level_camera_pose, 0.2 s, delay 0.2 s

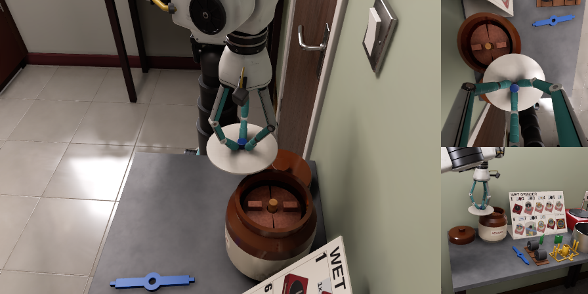R 33 469 469, 0 100 0, -79 0 61, 15, tips 0 -14 199, 12 6 200, -13 7 200. Camera 703, -1 72 70, 100 2 0
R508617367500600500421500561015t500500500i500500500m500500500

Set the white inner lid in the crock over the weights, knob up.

R522621345500600500405500532000t500506498i491495497m509495497
